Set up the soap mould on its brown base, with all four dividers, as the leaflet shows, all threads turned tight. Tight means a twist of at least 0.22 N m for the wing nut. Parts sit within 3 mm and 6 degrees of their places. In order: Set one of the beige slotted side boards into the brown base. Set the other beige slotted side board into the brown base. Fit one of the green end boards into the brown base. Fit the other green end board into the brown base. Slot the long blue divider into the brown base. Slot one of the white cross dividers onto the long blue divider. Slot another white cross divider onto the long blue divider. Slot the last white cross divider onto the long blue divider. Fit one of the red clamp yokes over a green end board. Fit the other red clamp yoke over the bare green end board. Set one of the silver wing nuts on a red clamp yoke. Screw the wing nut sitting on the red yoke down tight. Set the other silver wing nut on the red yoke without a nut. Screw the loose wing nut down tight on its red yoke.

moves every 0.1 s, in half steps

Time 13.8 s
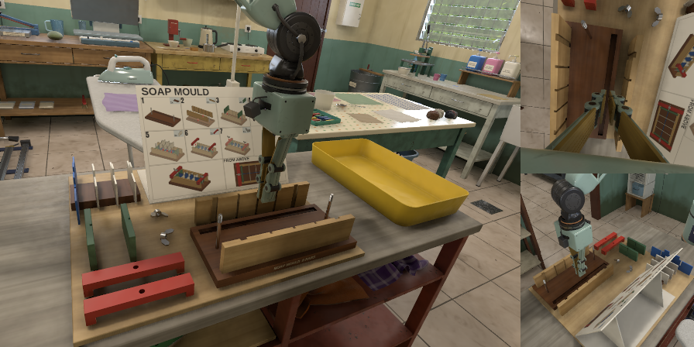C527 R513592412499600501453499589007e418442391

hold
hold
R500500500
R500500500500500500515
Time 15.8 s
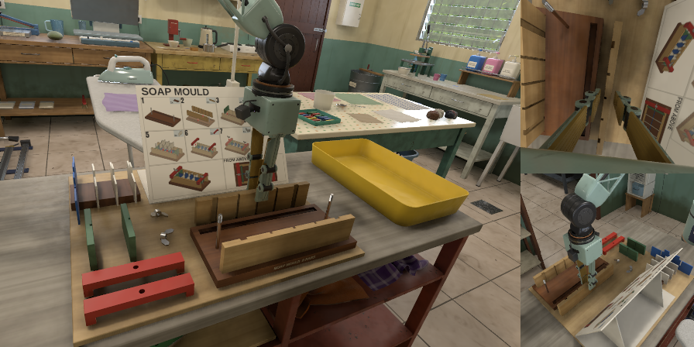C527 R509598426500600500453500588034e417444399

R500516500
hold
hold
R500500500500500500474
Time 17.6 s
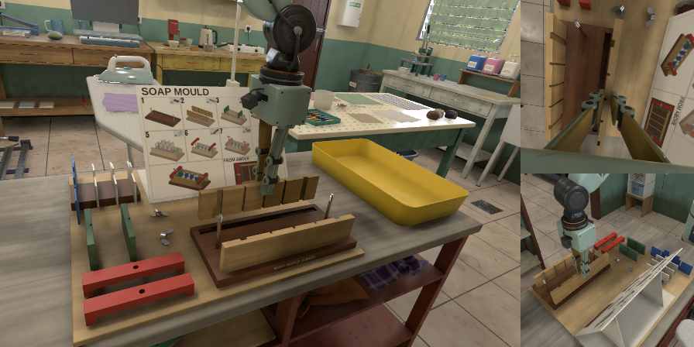C527 R512590415500600500453500588015e416440392

R511522472
R505514489
hold
hold
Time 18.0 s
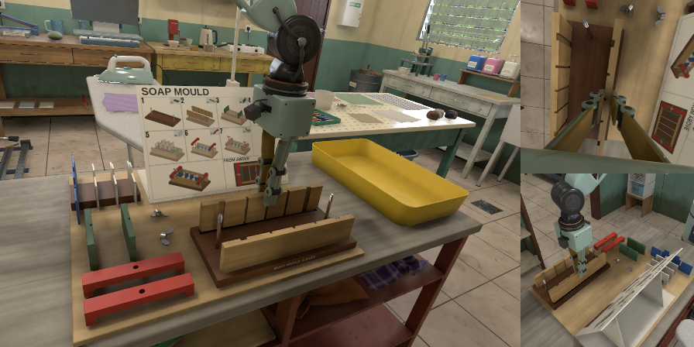C527 R513593412500600500453500588015e418442390

hold
hold
hold
R498502502498500500500
R498504502
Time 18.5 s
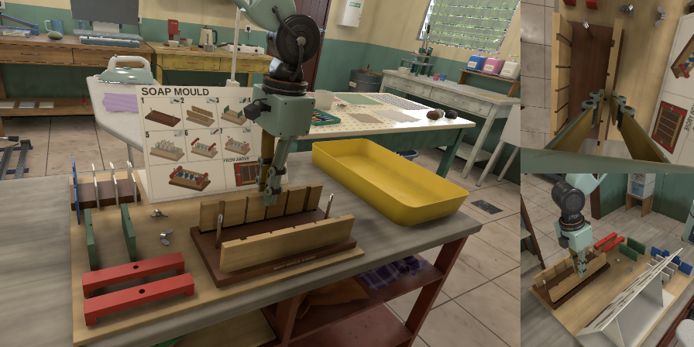C527 R513593412500600500453500588015e418442391

R500506500
R500506498
R500508500
R500508500
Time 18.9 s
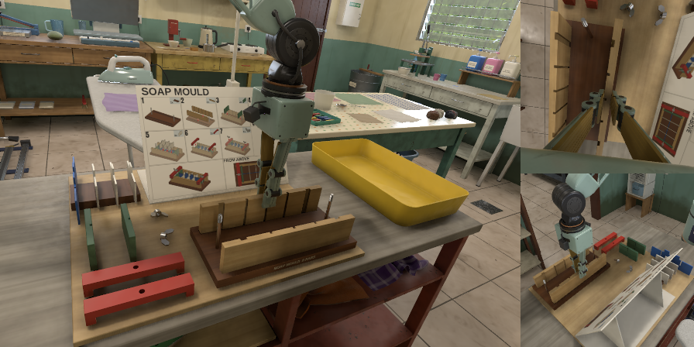C527 R513595412500600499453501588015e418443391

R500508500
R500508500
R500506500500500498500
R500504500
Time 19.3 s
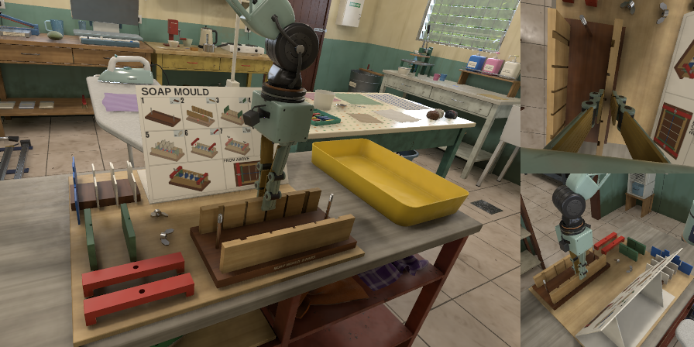C527 R513596412500600499453501588015e419444391

hold
hold
R500502500500500500518
hold
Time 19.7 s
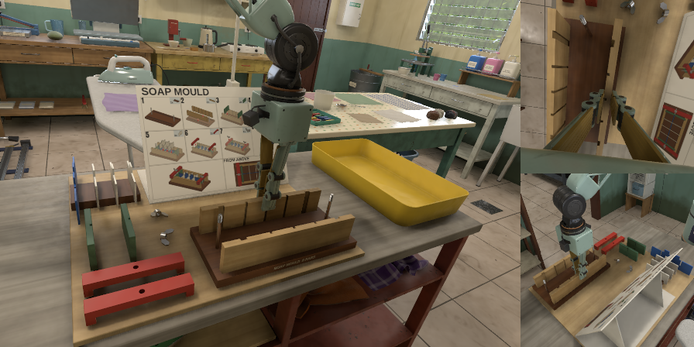C527 R513596412500600499453501588015e419444391

hold
hold
hold
hold
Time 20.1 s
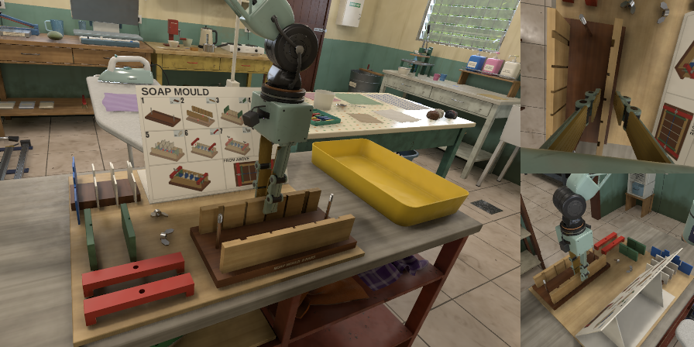C527 R513597412500600499453501588034e419444392

R500486500
R500462500
R489442495
R472438486500500500497
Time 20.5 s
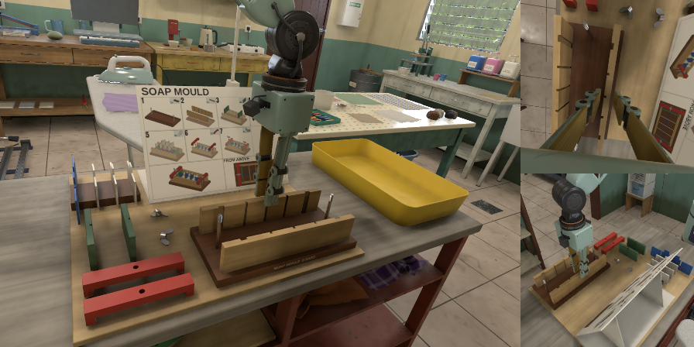C527 R513590412500600499453501588034e416440391

R444448471500486500500
R416464457500460502500
R401482448500438502500
R402494448500426502500
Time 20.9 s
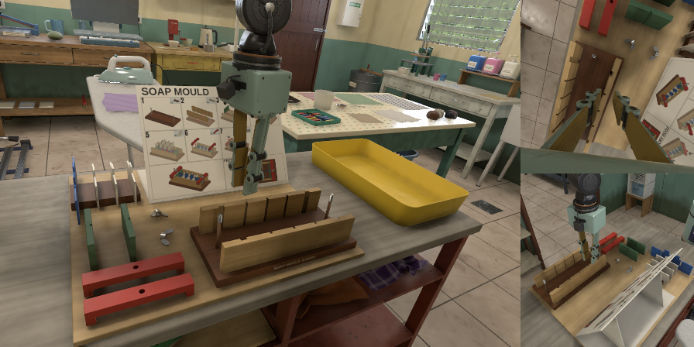C527 R497582404502600500432502573031e404424385

R409500453499422504500
R414502457499422506500
R416504458499422506500
R420504458499424504500
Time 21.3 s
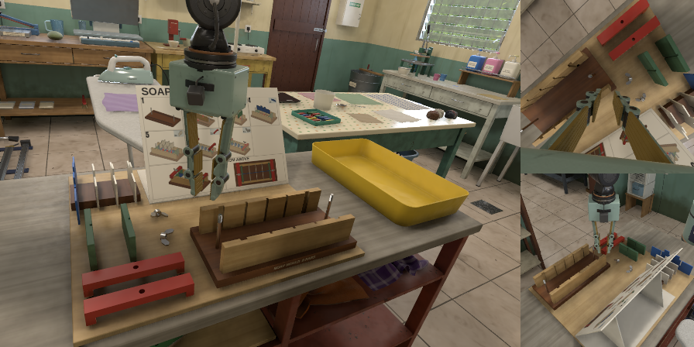C527 R480582395502600500405502530031e394414380

R418504458499426504500
R411504455497426504500
R409510453497432504497
R407522454499446504500
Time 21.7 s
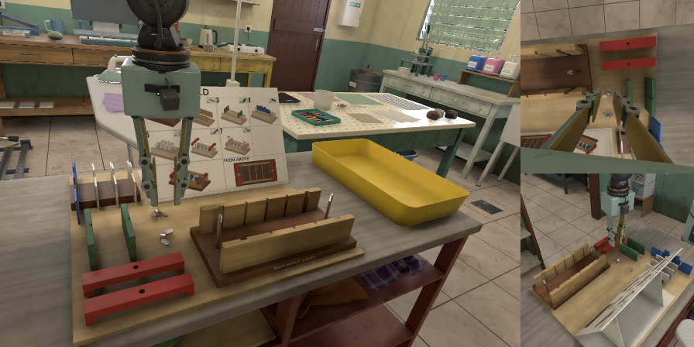C527 R461583386502600500403502474031e385406375

R418534458499464506500
R446542471499482504500
R472538486
R489524495
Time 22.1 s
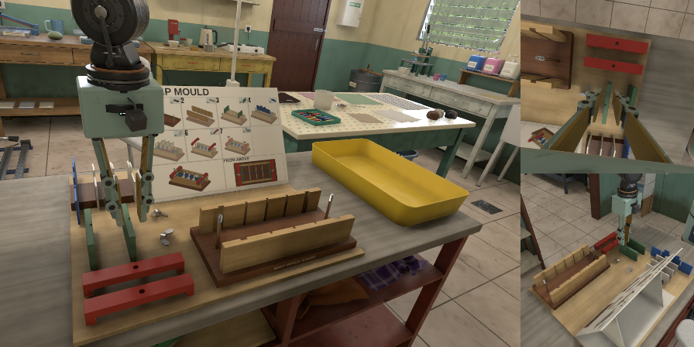C527 R446591378501600501412502453028e384406371

hold
hold
hold
R500518500
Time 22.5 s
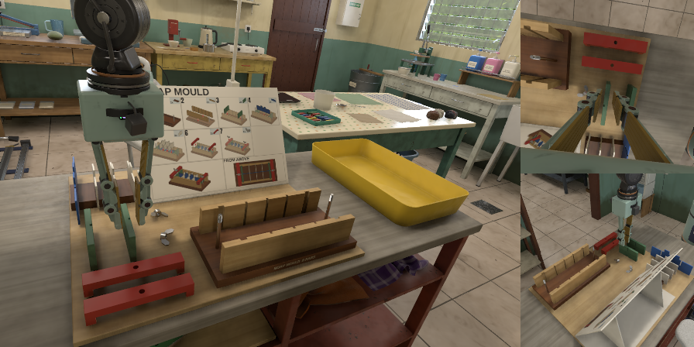C527 R446592378500600500412500453028e385406372

R500534500
R502542502
R500534500
R500520500
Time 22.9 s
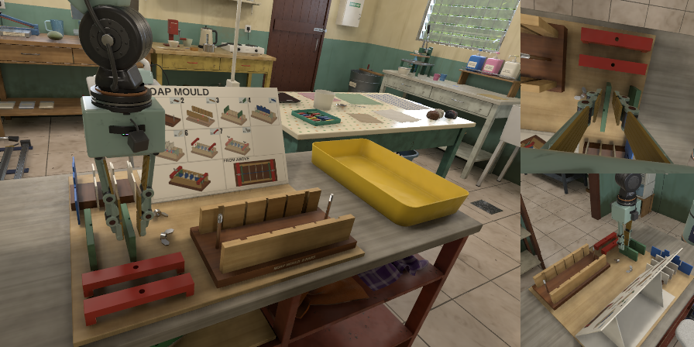C527 R446600378500600500412500453028e391411372

R500508500500500500500
hold
R500498500500500500472
hold
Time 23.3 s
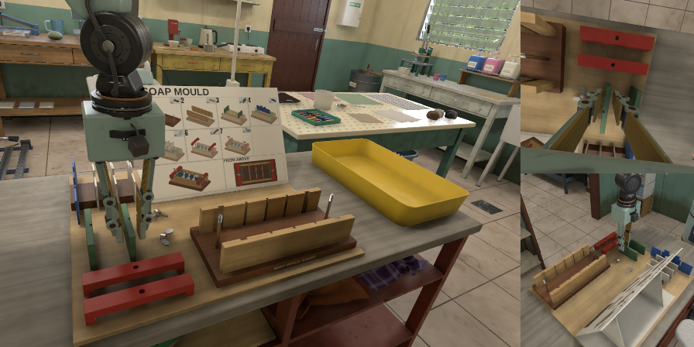C527 R446601378500600500412500453028e392411372

R500500500
hold
hold
hold
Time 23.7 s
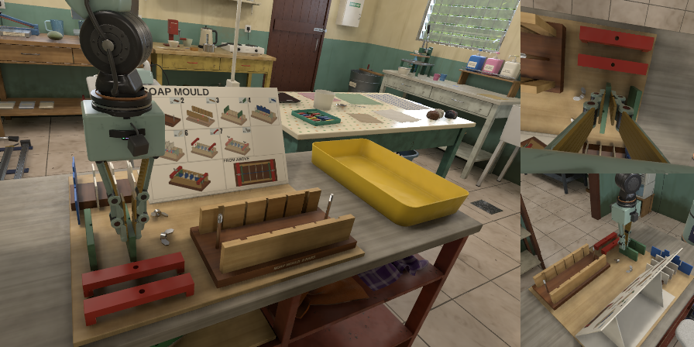C527 R446600378500600500412500453011e392411372

hold
hold
R504474499
R510446501
R530418500
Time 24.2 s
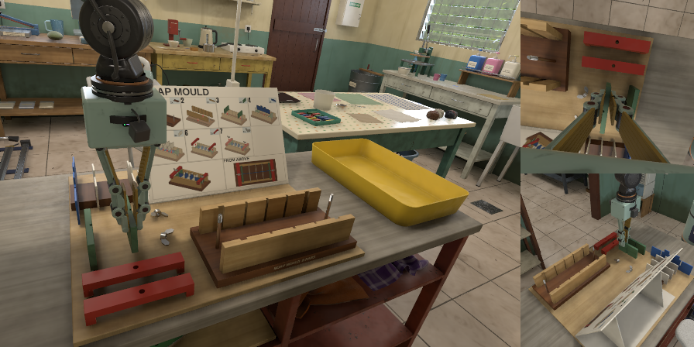C527 R447595378500600500412500453011e388408372

R558412498
R582418497
R601432499
R611448500
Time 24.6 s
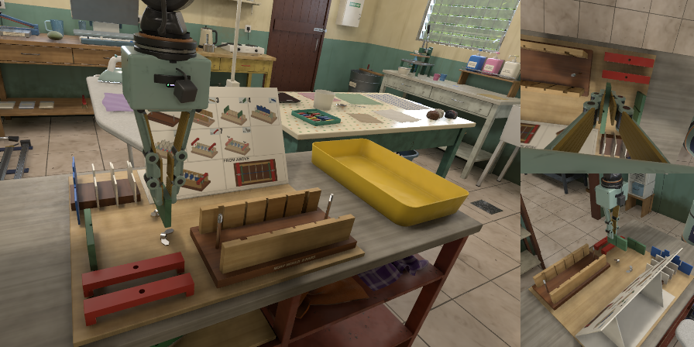C527 R463577378499600500412499453011e385406371

R615454499
R619464499
R617476499
R598502497
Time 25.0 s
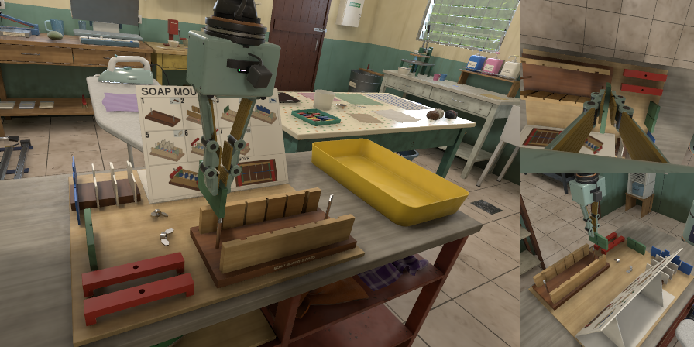C527 R490569378497600500412498453011e395414370

R576528498499502494500
R548548498
R522548499
R508530499
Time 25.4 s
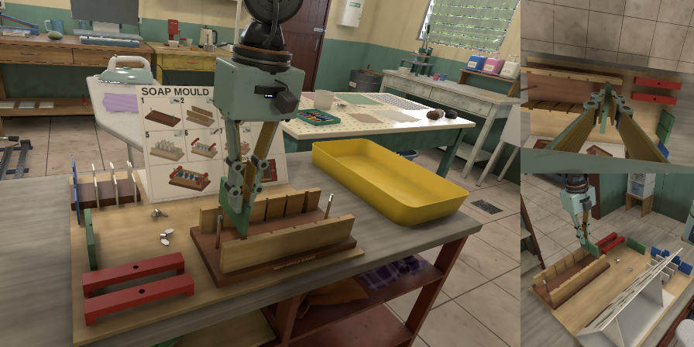C527 R499578377499600500411499454011e404423371

R502510500
hold
hold
hold
R500504500
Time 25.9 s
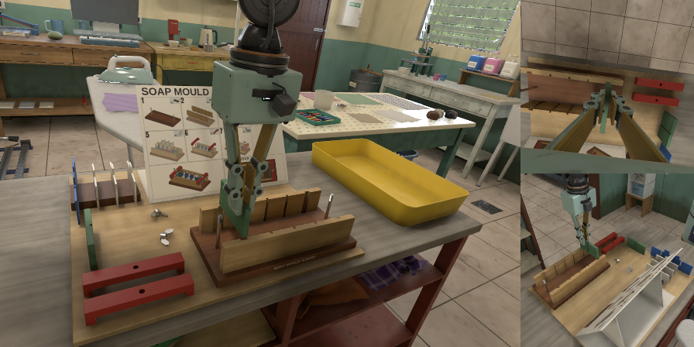C527 R499578377500600500411500454011e404423371

R498506500502500500500
R498508500
R500510500
R502512500
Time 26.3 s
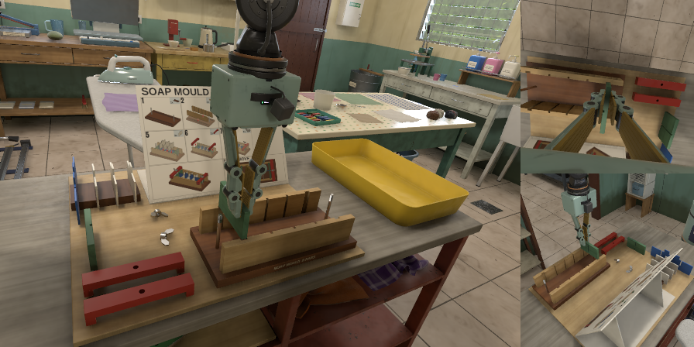C527 R499580377500600500411501454011e405423370

R500512500
R500510500
R500510500
R500510500
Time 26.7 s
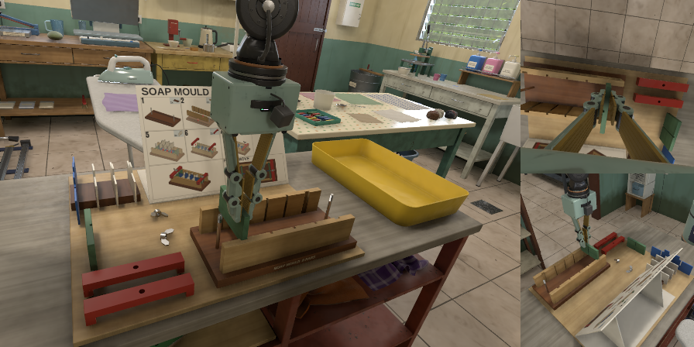C527 R499582377500600500411500454011e406424370

R500510500
R500510500
R500510500
R500510500
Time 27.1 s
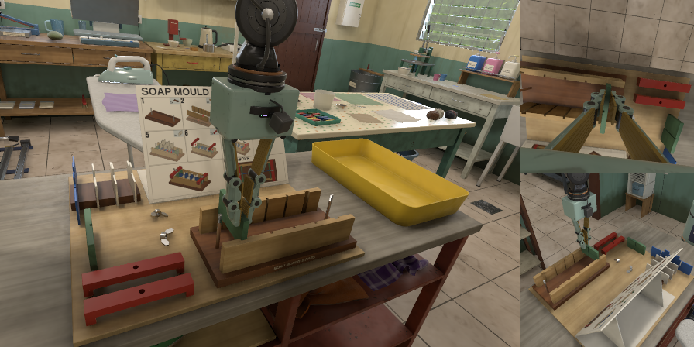C527 R499584377500600500411500454011e407426370

R500510500
R500510500
R500510500
R500512500
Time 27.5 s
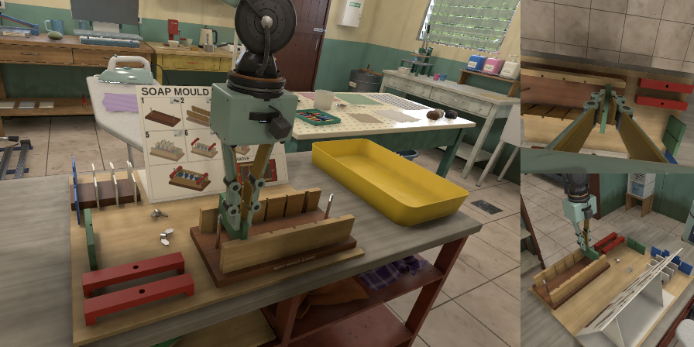C527 R499587377500600500411500454011e408427370

R500512500
R500510500
R500510500
R500510500
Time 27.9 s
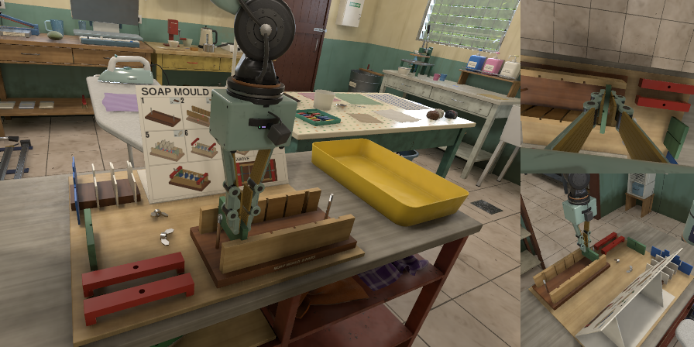C527 R499589377500600500411500454011e409428370

R500512500
R500512500
R500512500
R500510500
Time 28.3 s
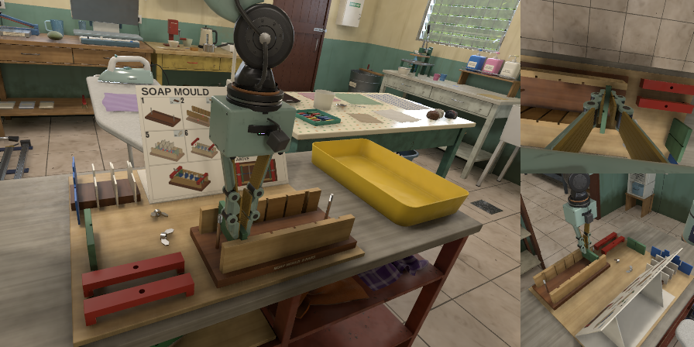C527 R499591377500600500411500454011e410429371

R500510500
R500510500
R500510500
R500510500
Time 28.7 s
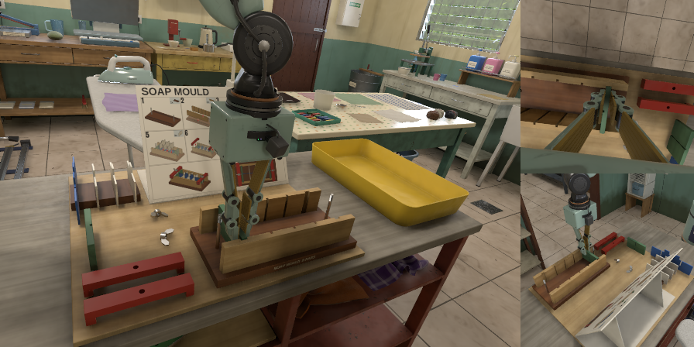C527 R499594377500600500411500454011e411430371

R500510500
hold
hold
R500502500500500500517
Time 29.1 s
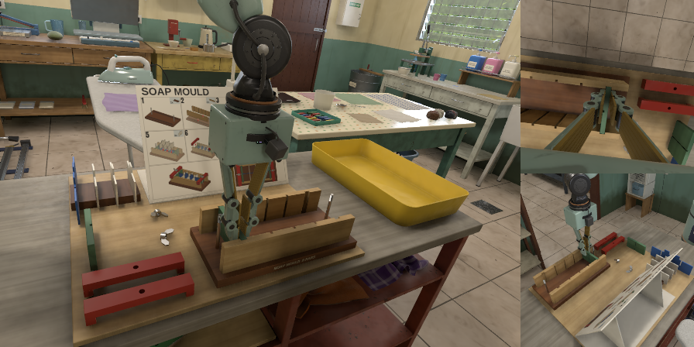C527 R499595377500600500411500454011e412431371

hold
hold
hold
hold
hold
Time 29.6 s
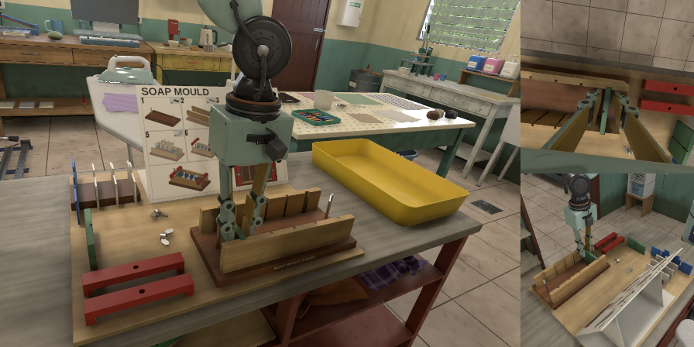C527 R499595377500600500411500454028e412431371

R500488500
R500466500
R491446495
R476436485
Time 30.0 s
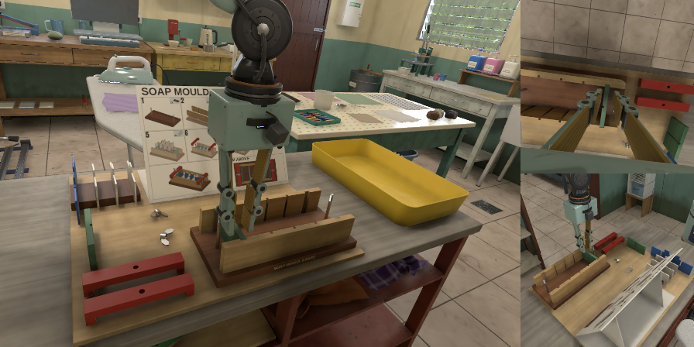C527 R497587377501600500411501454028e408427370

R451448468
R425466451
R402488448
R390502458
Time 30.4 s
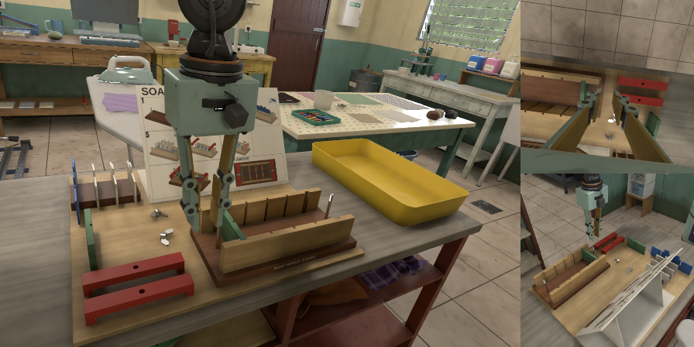C527 R480581367502600501411502454028e397415365

R386510477
R382514491
R381516503
R383518513
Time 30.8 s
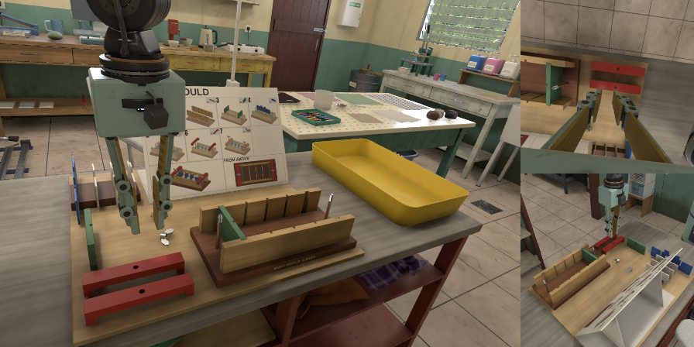C527 R455584366503600501411503454028e385405364

R385522517
R387526519499498506500
R407528516
R435530512
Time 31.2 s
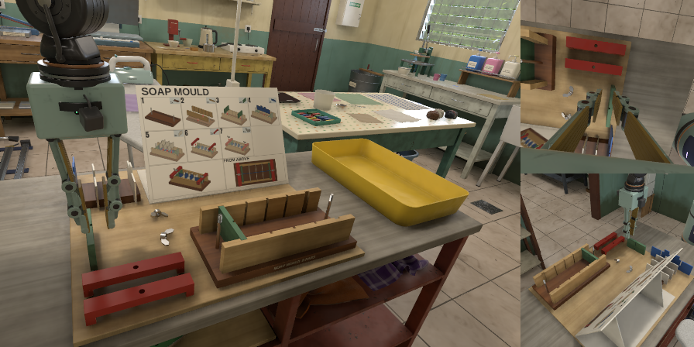C527 R434590369502600500412502453028e378400366

R464524505
R486512502
hold
hold
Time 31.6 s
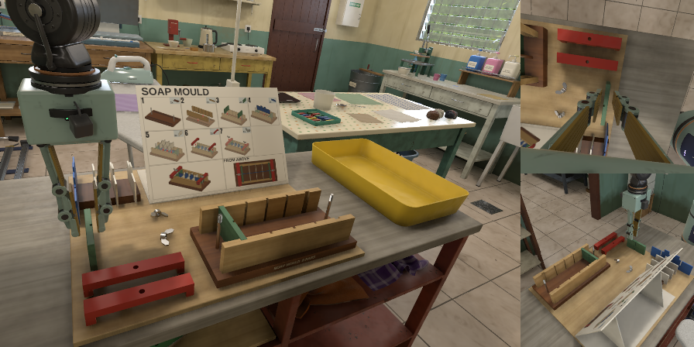C527 R430592370501600500412500453028e378401367

hold
R500518500
R500534502
R502542502
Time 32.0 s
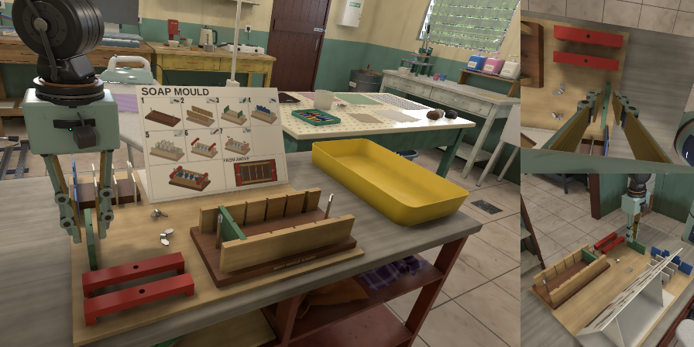C527 R431596370500600500412500453028e382404367

R500534500
R500520500
R500506500
hold
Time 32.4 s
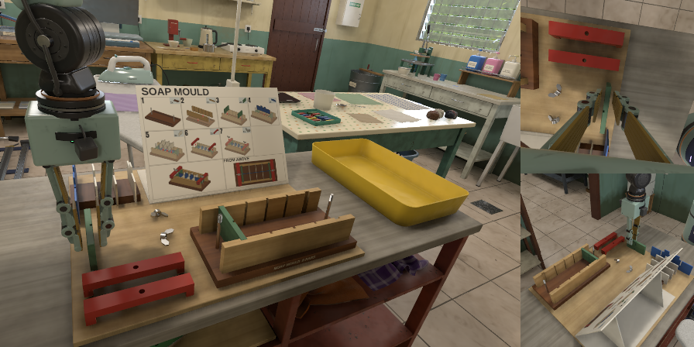C527 R430601370500600500412500453028e386407367

R500500500500500500472
hold
hold
hold
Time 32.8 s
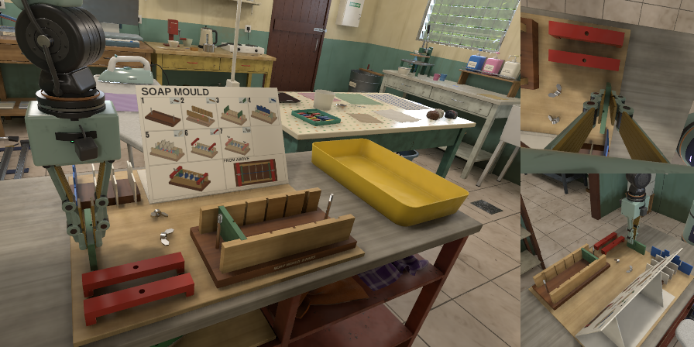C527 R430601370500600500412500453012e386407367

hold
hold
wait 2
R505474507
R515448520500498500500
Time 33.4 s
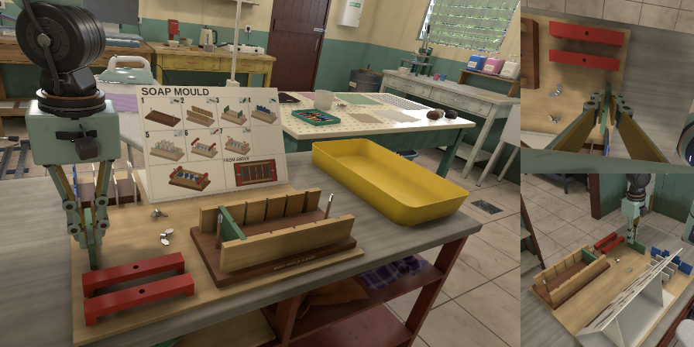C527 R431599370500600500412500453011e385406368

R534438548500482500500
R558446577500464500500
R571458594498446502500
R571468596500430502500
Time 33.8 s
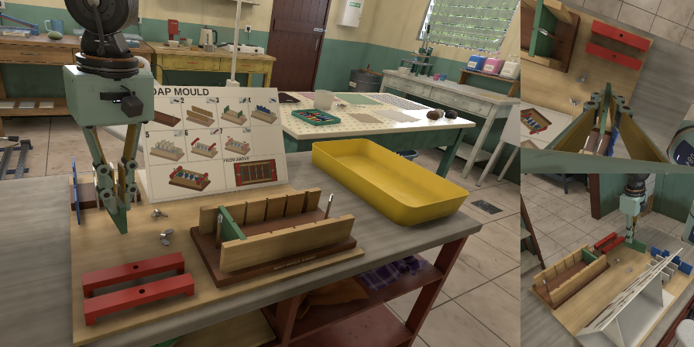C527 R440588382500600499422499438011e380403376

R574478587504422499500
R574480575506420497500
R577480563506420497500
R578482554504420498500
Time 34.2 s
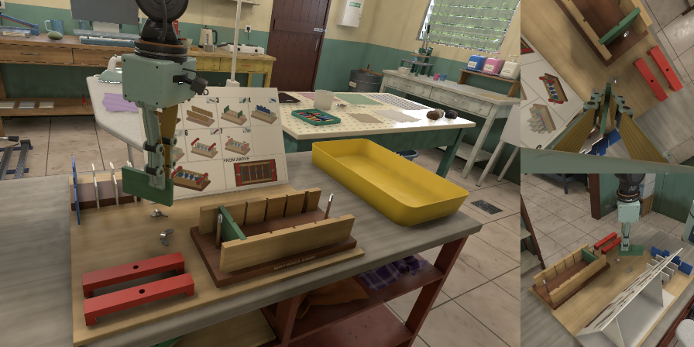C527 R457582401499600499476498403011e384407385

R580482544504420498500
R579482536504420498500
R580482528504422498500
R582484526502422498500
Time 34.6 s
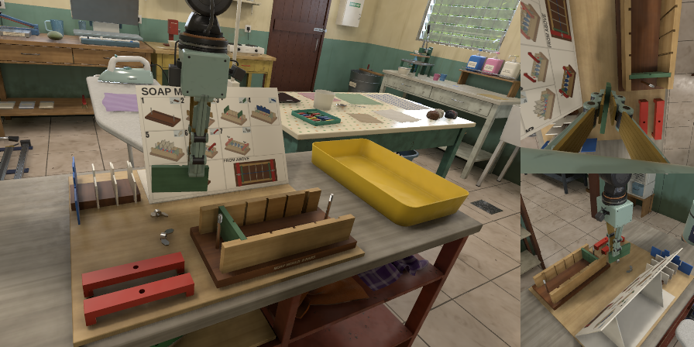C527 R474578409499600499535500406011e391413388

R583484521502422498500
R583484517501420496500
R584484513501420496500
R588482513501422496500
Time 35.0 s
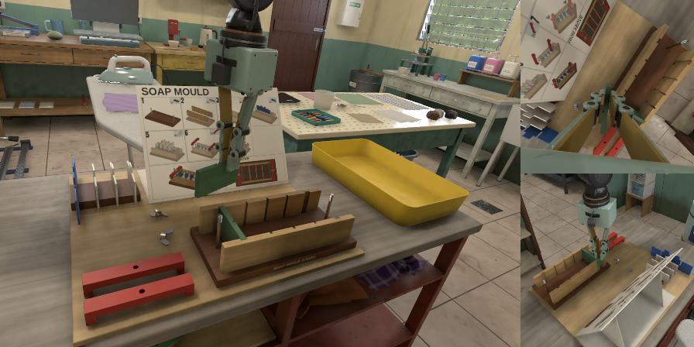C527 R492574413499600500582501443011e400421390

R592482510502422498500
R596482510502422498500
R602482509501422496500
R608482510501422496500
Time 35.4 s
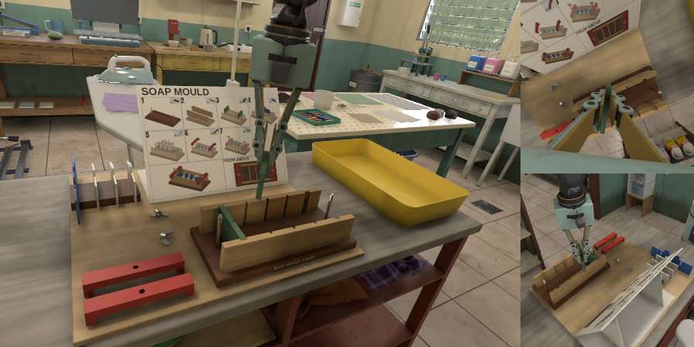C527 R513569415498600500600502498011e411433391

R612486510501428496500
R614496511501438496500
R600518511501458496500
R582540510501478494500
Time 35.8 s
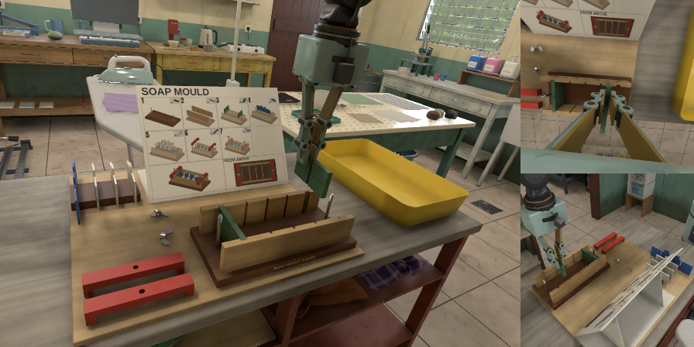C527 R535568418497600500590503543011e426455393

R551556505499490494500
R527556503
R510536501
R502512500501502496500
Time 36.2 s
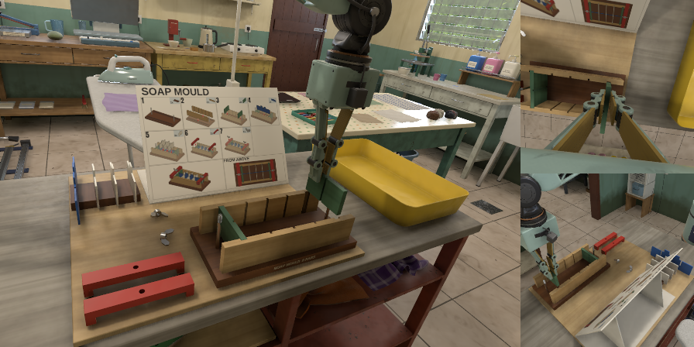C527 R543578419498600499588502547011e432466394

hold
hold
R500502500
R500502500
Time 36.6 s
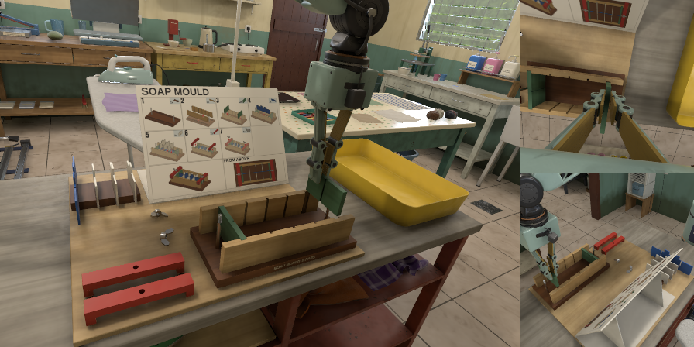C527 R543578418500600500589500547011e431465393

R500506500
R500508500
R498510500
R498510500
